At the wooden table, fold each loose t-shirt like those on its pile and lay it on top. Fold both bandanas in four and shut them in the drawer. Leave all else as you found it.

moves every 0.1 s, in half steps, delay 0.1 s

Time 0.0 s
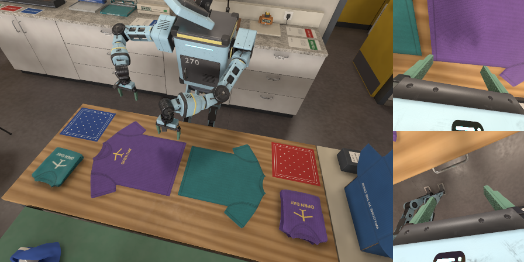C548 R393753547501600500405501532110e380671618 L471745454501600500405500532110e539694487

hold
E510496
E533484
E566468
E599453
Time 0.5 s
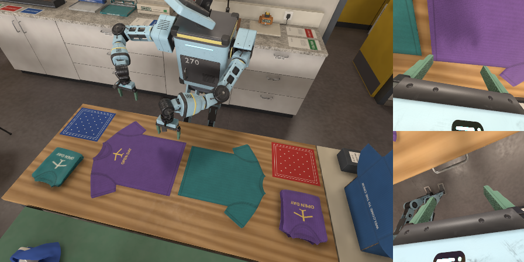C548 R393753547501600500405501532110e380671618 L470745454500600500405500532110e539694487

E621443
E627440
E618444
E594456
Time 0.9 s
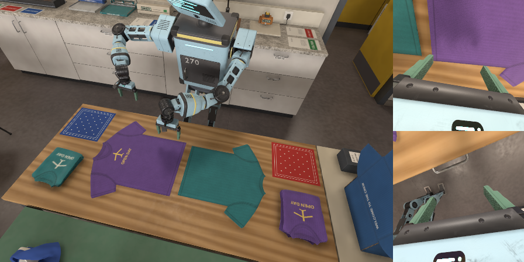C548 R393753547501600500405501532110e380671618 L471745453500600500405500532110e539694487

E558473
hold
hold
hold
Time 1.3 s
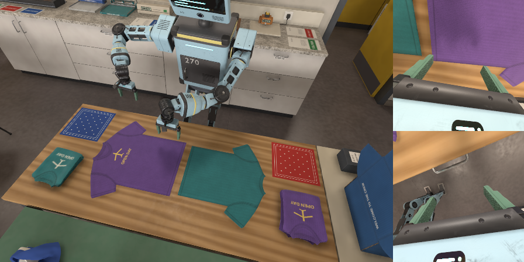C548 R393753547501600500405501532110e380671618 L471745453500600500405500532110e539694487

hold
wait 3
B501502501
B504507502
B507512503
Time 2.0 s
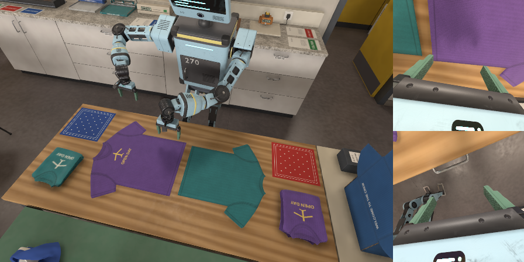C548 R394753546501600500405501532110e381671616 L471745453501600500405501532110e541694486

B510517505
B512521507
B514525508
B516528509
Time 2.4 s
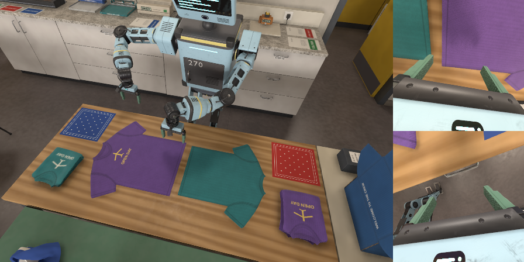C548 R401753535501600500405501530110e387671606 L481745444501600500405501530110e549694479

B518531510
B519534511
B520536511
B521537511
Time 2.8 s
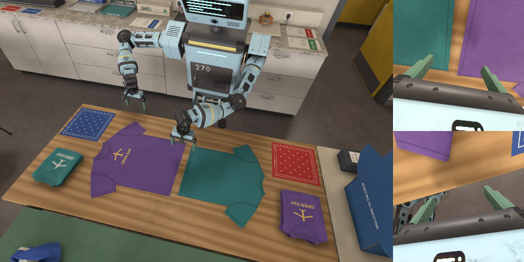C548 R414753519501600500404501527110e398671589 L497745430501600500404501527110e564694467

B521536511
B520536511
B519535511
B518533511
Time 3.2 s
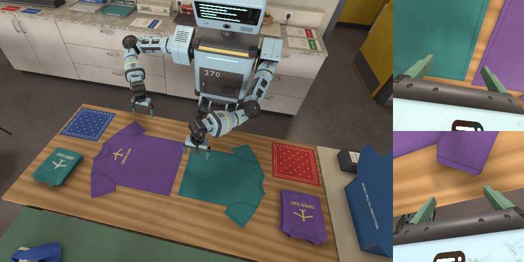C548 R429753501501600500403501523110e410671571 L514745415500600500403500524110e580694455

B517530510
B516527509
B513523507
B511519506
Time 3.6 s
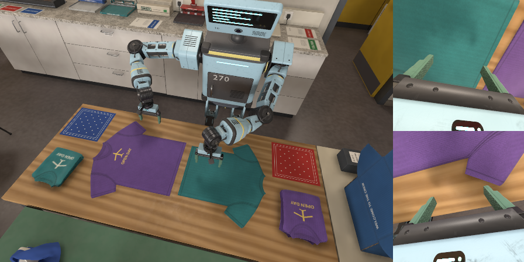C548 R440753488501600500402500521110e419671557 L528745404500600500402500521110e593694446

B509515505
B506510503
B503505501
hold
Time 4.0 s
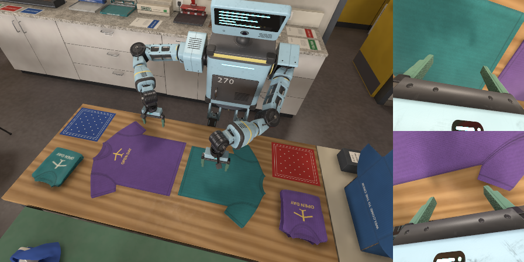C548 R445753483500600500402500520110e423671552 L534745400500600500402500520110e598694442

hold
hold
hold
hold
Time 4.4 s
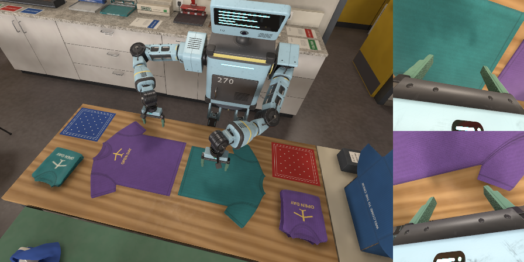C548 R445753483501600500402501520110e423671552 L533745401500600500402500520110e598694443

E500508
E500528
E500546
E500549
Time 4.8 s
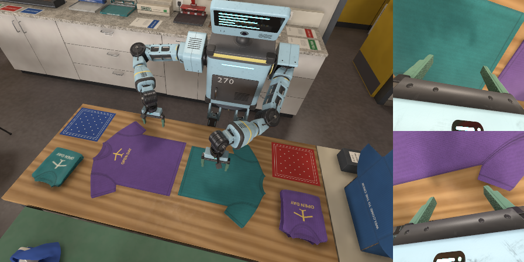C548 R445753483501600500402501520110e423671552 L534745401500600500402500520110e598694443

hold
hold
hold
hold
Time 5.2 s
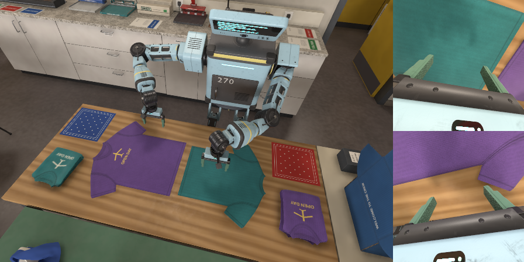C548 R445753483501600500402501520110e423671552 L534745401500600500402500520110e598694443

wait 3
R500498500 L500498500
Re502516508 L500496500
R500498500e506538517 Le506514489
Re508556521 L500498500e507522484
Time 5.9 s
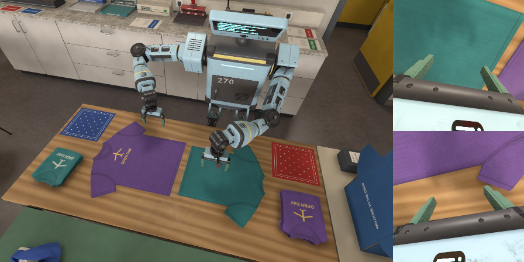C548 R445753483501600500402501520110e424675554 L534745401501600500402500520110e598696441

Re510560520 Le508526482
Re510562516 Le508534480
Re509562514 Le506538478
Re508560510 L502496498e505538476
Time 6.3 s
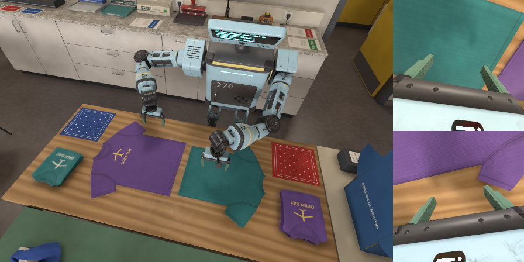C548 R445753483501600500402501520110e426688558 L533745401500600500402500520110e600703437

R500498500e508556507 Le504536479
Re505552503 L500498500e500536482
Re502550500 L500500502e498534482
Re502546498 Le497532484
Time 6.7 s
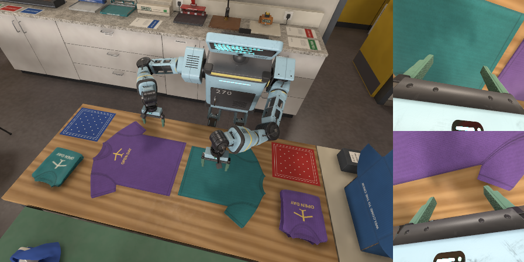C548 R445753483501600500402501519110e427700558 L534745401500600500402500520110e600711433

R500500500e500538498 Le495526487
Re499530496 L498500500e496522489
R500502500e499524496 L500502500e496518493
R500502500e499518496 L500502500e497514495
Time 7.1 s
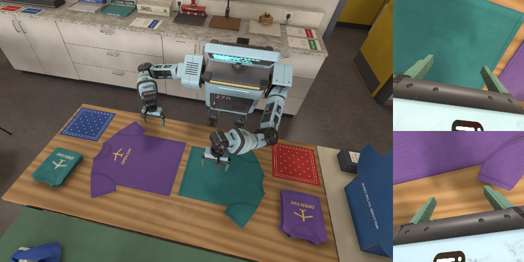C548 R445753483500600500402500519110e427708558 L534745401500600500402500520110e599716430

Re500512498 Le497510497
hold
R500502500
hold
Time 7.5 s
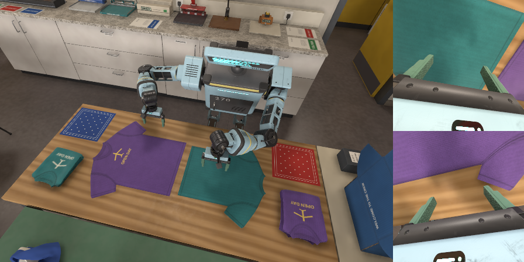C548 R445753483500600500402500519110e427709558 L534745401500600500402500520110e599717430

hold
hold
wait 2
R502502500
R503504497500502498500
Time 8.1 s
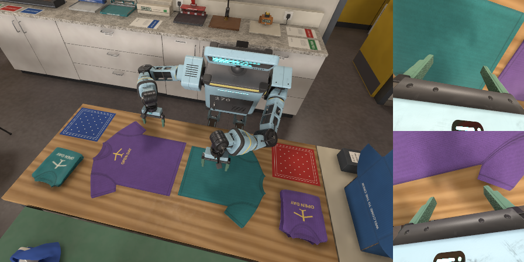C548 R445753483500600500402500519110e427709558 L534745401500600500402500520110e599718430

R507504496499502496500e502508498
R509504494499502496500e501512496
R510506492497504497500e502512498
R512508491497504495500e503514495
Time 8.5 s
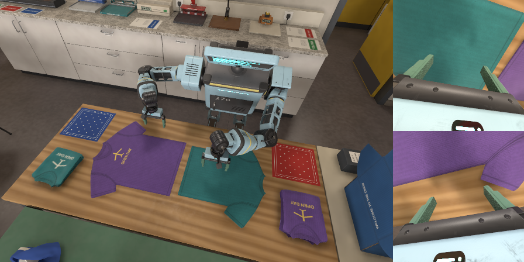C548 R447754482503600499402503522110e427711557 L534745401500600500402500520110e599718430

R516508490499504494500e501516496
R518508488499504494500e501516487
R521508485496504493500e502518491
R525508484496504491500e504520489
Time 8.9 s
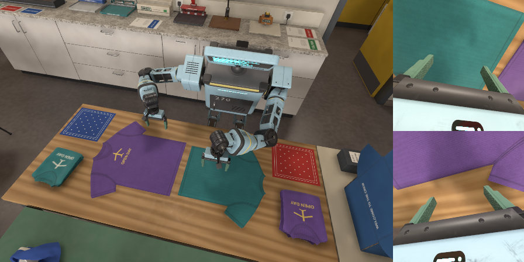C548 R451756479508600497403509525110e428715555 L534745401500600500402500520110e599717430

R527508482496504491500e505524483
R530510479496504491500e503524483
R534510478496504491500e504526481
R536506476496504489500e504522479
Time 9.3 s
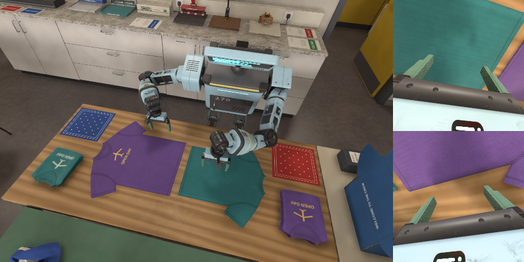C548 R458758475515599494405516527110e428720551 L534745401501600500402500520110e599718430

R539506473496504489500e504524472
R543506472498502488500e504526469
R545502470498500488500e503524465
R547500470496500489500e505522464
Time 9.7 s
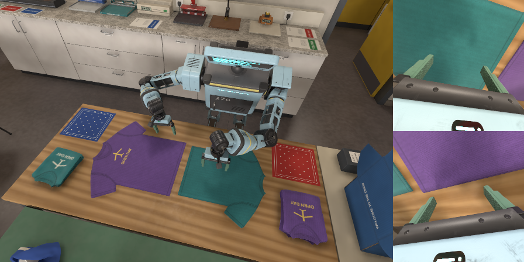C548 R467758469523597492407525528110e429725544 L534745401500600500402500520110e599717430

R551500469496500489500e504522462
R553498468498500490500e503518456
R553496470498498490500e504516452
R555492470498498490500e504512452
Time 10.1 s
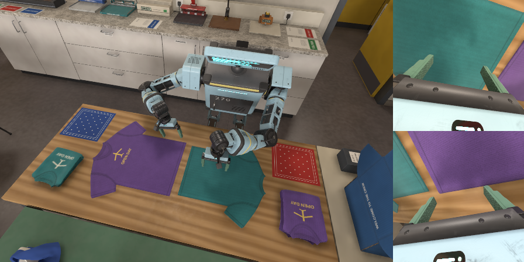C548 R478758462530595490409532527110e430729534 L534745401500600500402500520110e599717430

R555492472498498492500e504508450
R555490472498496492500e503504446
R556488474499494494500e503502444 L500502500
R554486476499494496500e504496442
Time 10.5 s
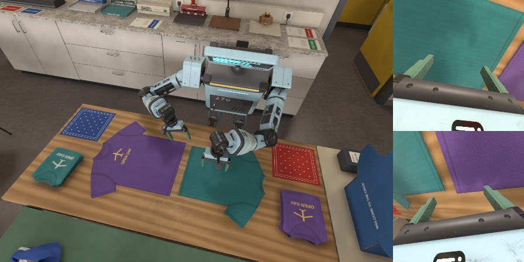C548 R491756456536593490410537525110e430730522 L534745401501600500402501520110e599718430

R551486479500494498500e503490446
R550488483500494498500e503486446
R548488486500494500500e503482446
R544488487500494502500e504478444
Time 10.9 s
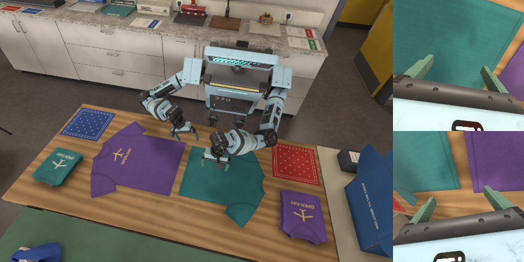C548 R502753452536593492410537521110e431727509 L534745401501600500402501520110e599717430

R540488487501494504500e504474444
R535490491501496506500e503472448
R529490494500496508500e504468452
R525492495500496508500e505464456
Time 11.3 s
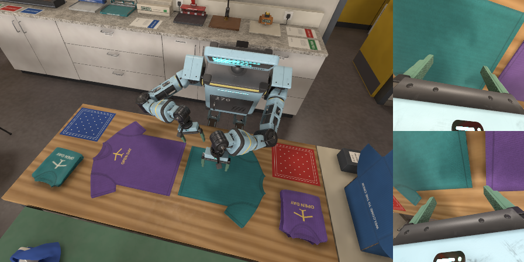C548 R510751450532595494407533517110e433721497 L534745401501600500402500520110e599718430

R522494495500496508500e503460458
R518496496500498510500e504460460
R512496498501498512500e506460462
R507496496501498512500e507458466
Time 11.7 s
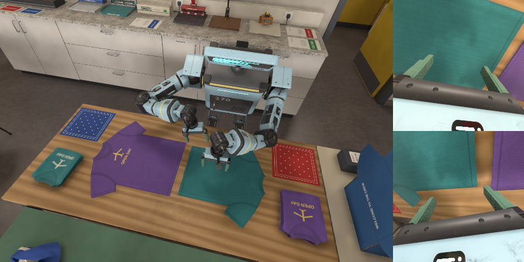C548 R514750450524597494404525516110e434712488 L534745401500600500402500520110e599718430

R505498497501500512500e506458470
R501498496499502513500e505456474
R497498497499502513500e504458479
R493498497499502513500e504460481
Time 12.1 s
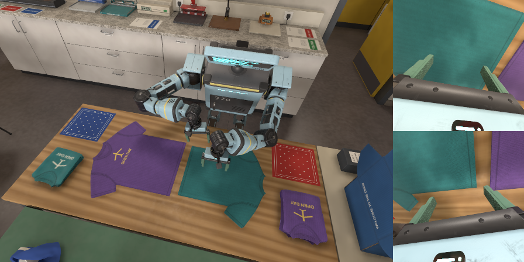C548 R514750449515599494403516516110e435703482 L534745401500600500402500520110e599717430

R491498498498502511500e505462485
R491498498500502510500e505466487
R491498496500502510500e507466486
R491498496498502511500e506470489
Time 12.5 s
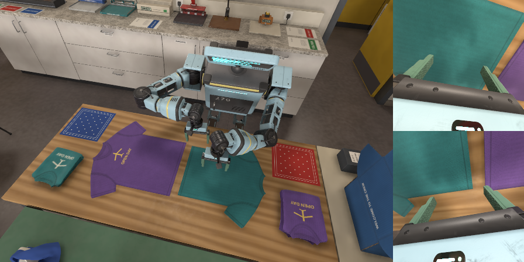C548 R512749448506600493402508518110e436695479 L534745401500600500402500520110e599717430

R489498498498504509500e505474493
R489498498499504506500e503476495
R491500498499502506500e503480495
R493500497499502506500e501484496
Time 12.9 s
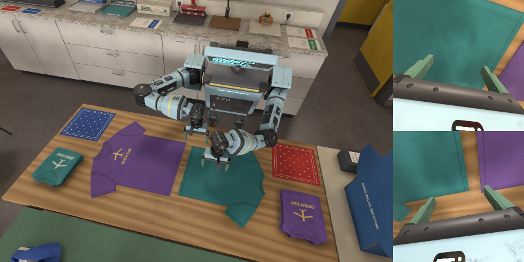C548 R510749448500600492402502520110e437690478 L534745401500600500402500520110e599718430

R496498499e502488498
R496500499500500502500e498492500
hold
hold
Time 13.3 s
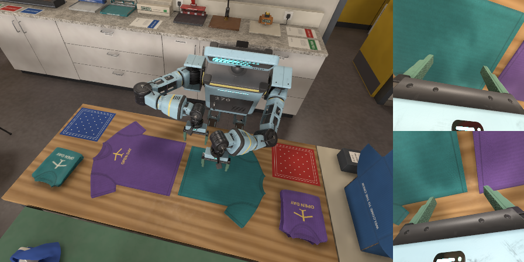C548 R509749447498600492402500520110e437688478 L534745401500600500402500520110e599718430

hold
R502502502498500500460 L515502513500496500460e522506495
R502506502498500500460 L530506526500492500460e543512491
R504508501498500500460 L542510536500488500460e557514490
R504510501498500500460 L548510543500488500460e563514491
